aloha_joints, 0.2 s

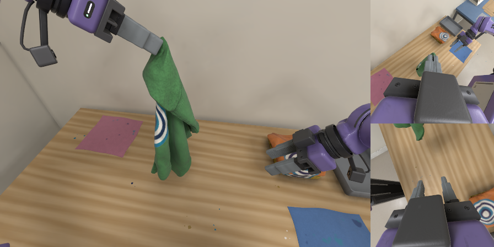R joints 74 77 122 126 -39 -87 -1, 419 -177 295, 12 60 -79, 97 -25 -4, 45. L joints 111 53 124 107 -39 -98 42, 438 112 568, 46 -64 -62, -81 -58 0, 2. Torso joints 741. Base. Head 8 44. Camera 131 11 681, 71 10 -69, 14 -99 0
[1.945, 0.929, 2.160, 1.863, -0.676, -1.704, 0.740, 0.02, 1.300, 1.342, 2.128, 2.192, -0.678, -1.517, -0.018, 0.48, 0.741, 0.000, 0.000, 0.000, 0.138, 0.767]

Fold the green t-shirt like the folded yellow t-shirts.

[1.906, 0.920, 2.176, 1.796, -0.558, -1.713, 0.551, 0.03, 1.214, 1.349, 2.124, 2.173, -0.665, -1.367, -0.234, 0.48, 0.741, 0.000, 0.000, 0.000, 0.138, 0.767]
